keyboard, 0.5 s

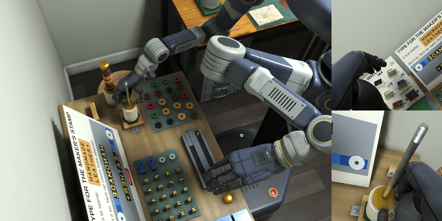R -134 1092 715, 4 93 -37, -100 0 -9, 26, tips 16 18 107, 16 75 108, 6 43 74, -10 40 65, -21 39 59. L 153 761 301, -25 97 -5, 95 26 18, 96, tips 15 12 123, 21 -106 124, 4 -106 125, -13 -107 122, -28 -104 102. Base. Camera 2022, 0 85 53, 100 0 0

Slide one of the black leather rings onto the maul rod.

R> d46 r24 w44 i1 q17 j1 x5 thumb 0 1 0 index 0 -4 -1 middle 0 0 -1 ring 0 0 -1 little 0 0 -1
